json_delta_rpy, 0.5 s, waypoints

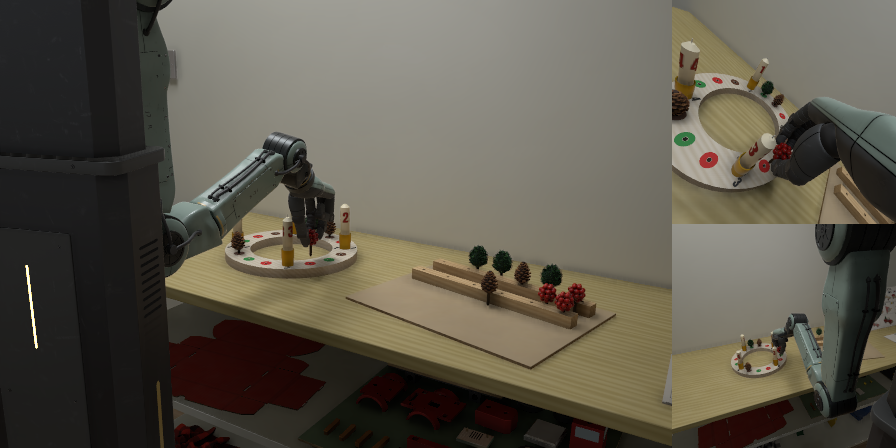R 547 -124 90, 15 -2 -99, 98 -14 15, 26, tips 19 34 148, 30 78 149, 8 79 150, -13 52 68. Base. Camera -813 -559 506, 93 26 -26, 27 -96 1

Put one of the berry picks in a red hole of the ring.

{"arm": {"position": {"x": 0.2, "y": -0.2, "z": -20.3}, "rotation": {"roll": 0.1, "pitch": -0.1, "yaw": 0.0}, "grip": 0.09, "thumb": {"thumb_x": 0.4, "thumb_y": 9.9, "thumb_z": -2.5}, "index": {"index_x": -0.6, "index_y": -3.5, "index_z": -0.9}, "middle": {"middle_x": -0.1, "middle_y": -5.8, "middle_z": -1.8}, "ring": {"ring_x": 0.0, "ring_y": 0.1, "ring_z": 0.0}}}
